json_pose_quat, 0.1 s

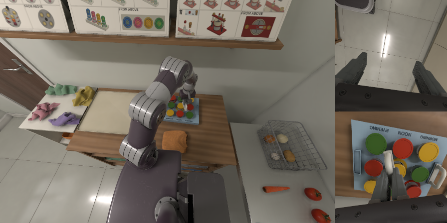R -144 -592 153, 1 0 -100, 96 28 1, 11. L 321 432 192, 0 0 -100, 0 100 0, 94. Base. Head -86 57. Camera -56 -70 838, 4 -54 -84, -100 -7 0
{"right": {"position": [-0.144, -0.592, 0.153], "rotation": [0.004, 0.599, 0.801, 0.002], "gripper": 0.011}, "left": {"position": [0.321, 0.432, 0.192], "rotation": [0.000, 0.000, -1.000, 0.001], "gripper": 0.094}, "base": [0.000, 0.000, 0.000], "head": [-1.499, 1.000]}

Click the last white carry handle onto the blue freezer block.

{"right": {"position": [-0.194, -0.603, 0.150], "rotation": [0.003, 0.659, 0.752, -0.004], "gripper": 0.000}, "left": {"rotation": [0.001, 0.000, -1.000, 0.000]}, "head": [-1.498, 1.000]}
